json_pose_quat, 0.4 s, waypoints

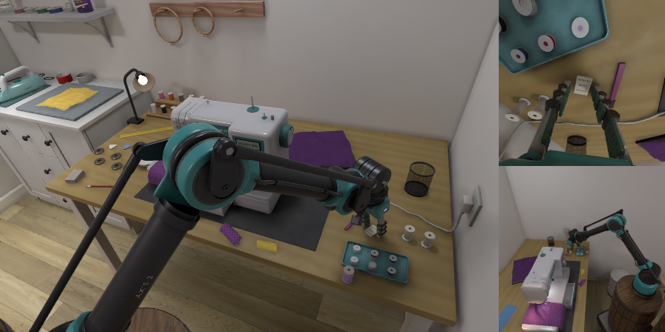R 928 323 23, 23 12 -97, -45 89 0, 42. Camera 558 -280 795, 2 79 -62, 99 -9 -10
{"arm": {"position": [0.928, 0.323, 0.023], "rotation": [0.125, -0.231, 0.964, 0.031], "gripper": 0.042}}

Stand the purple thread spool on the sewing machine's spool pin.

{"arm": {"position": [0.922, 0.318, 0.083], "rotation": [0.135, -0.220, 0.966, 0.029]}}
